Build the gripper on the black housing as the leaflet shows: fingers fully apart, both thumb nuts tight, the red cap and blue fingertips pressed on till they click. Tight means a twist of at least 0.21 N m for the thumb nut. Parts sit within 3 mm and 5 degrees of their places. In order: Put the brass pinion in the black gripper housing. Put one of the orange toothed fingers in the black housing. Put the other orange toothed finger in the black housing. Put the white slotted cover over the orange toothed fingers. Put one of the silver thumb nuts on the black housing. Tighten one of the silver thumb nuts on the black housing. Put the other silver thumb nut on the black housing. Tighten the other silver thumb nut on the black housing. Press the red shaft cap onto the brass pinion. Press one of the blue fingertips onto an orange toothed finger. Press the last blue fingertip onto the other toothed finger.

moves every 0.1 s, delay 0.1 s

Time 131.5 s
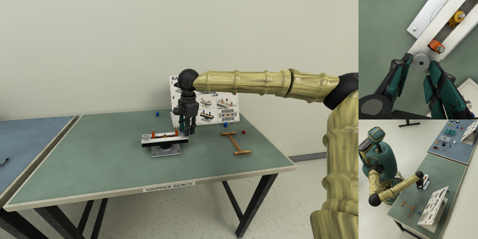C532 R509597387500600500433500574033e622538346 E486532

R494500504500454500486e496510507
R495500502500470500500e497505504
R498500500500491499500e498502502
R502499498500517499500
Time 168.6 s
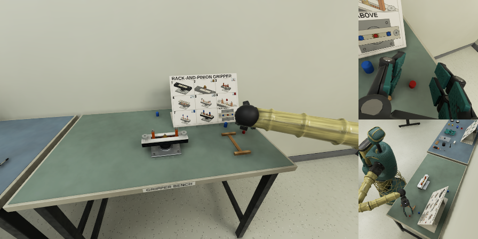C532 R590602408542558569585500448056e667564304 E486532

hold
R501504501500500500484
R503509503500500500471
R504517505
R503521504
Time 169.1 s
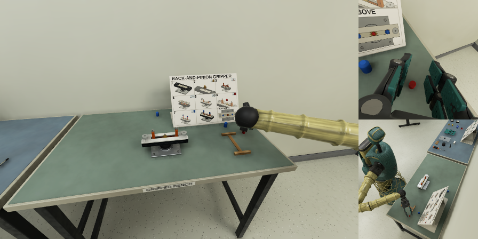C532 R591607409542558569585500448027e667565304 E486532

R501518502
R500511500
R499505499
hold
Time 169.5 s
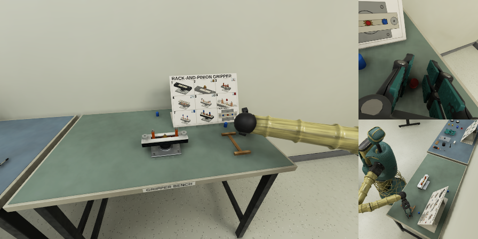C532 R592612410542558569585500448027e667566304 E486532

hold
R499499500500500500473
hold
hold
hold
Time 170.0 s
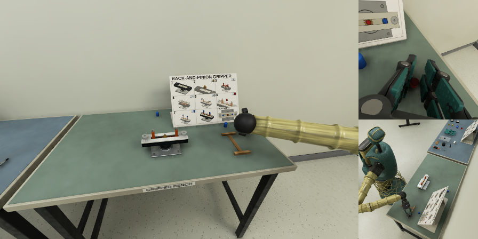C532 R591612410542558569585500448013e667566304 E486532

hold
hold
R500498500
R500495500
R500491499
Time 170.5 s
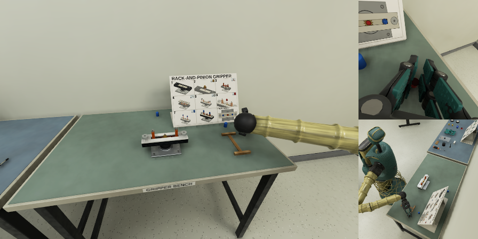C532 R591612410542558569585500448013e667565304 E486532

R499486499
R499486500
R499490500
R499494500
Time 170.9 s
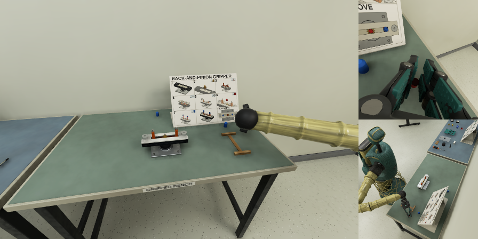C532 R591607410542558569585500448013e667565304 E486532

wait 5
R499500499
hold
hold
hold
R495497498
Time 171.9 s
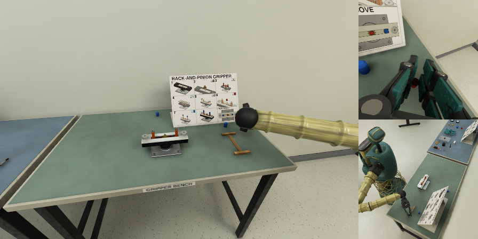C532 R591606410542558569585500448013e667564304 E486532

R488493497500498500500
R476490494500495500500
R466488491500493500500e492491512
R457485488500491500500
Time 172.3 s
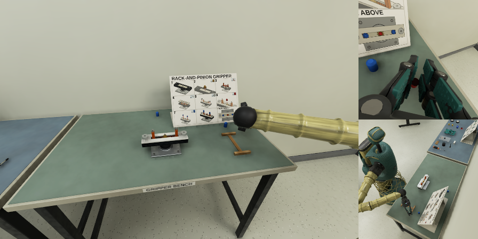C532 R584603408539558572588500452013e665561307 E486532

R452485487500490500500
R450484487500489500500
R450484487500489500500
R450484487500490500500
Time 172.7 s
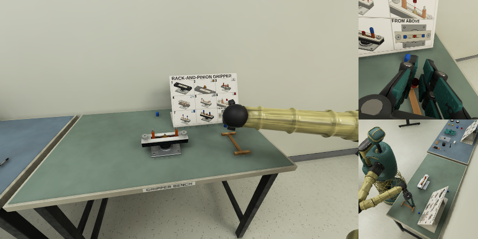C532 R563596402528558577594500466013e658552316 E486532

R450484487500490500500
R450484487500489500500
R451483487500489500500e477480519
R450484487499489501500e475479519
